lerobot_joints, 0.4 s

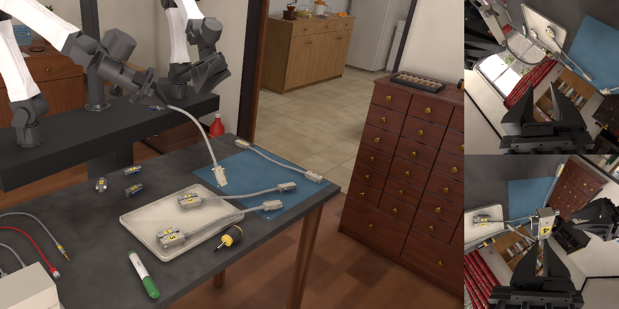R joints 29 -16 137 0 74 45, 347 -54 231, 59 63 -50, -15 69 71, 9. L joints 26 -17 138 -3 76 48, 367 73 240, 67 -58 -46, 10 68 -73, 34. Camera 1087 -762 617, -51 73 -46, 79 60 8
{"right_j1.pos": 29.0, "right_j2.pos": -15.6, "right_j3.pos": 137.0, "right_j4.pos": -0.2, "right_j5.pos": 74.4, "right_j6.pos": 45.2, "right_grip.pos": 12, "left_j1.pos": 25.7, "left_j2.pos": -16.9, "left_j3.pos": 138.1, "left_j4.pos": -3.3, "left_j5.pos": 76.4, "left_j6.pos": 47.6, "left_grip.pos": 45}

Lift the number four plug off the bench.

{"right_j1.pos": 28.7, "right_j2.pos": -15.9, "right_j3.pos": 137.4, "right_j4.pos": -0.4, "right_j5.pos": 73.7, "right_j6.pos": 45.0, "right_grip.pos": 0, "left_j1.pos": 38.9, "left_j2.pos": -22.0, "left_j3.pos": 151.9, "left_j4.pos": -21.2, "left_j5.pos": 75.3, "left_j6.pos": 60.8, "left_grip.pos": 45}
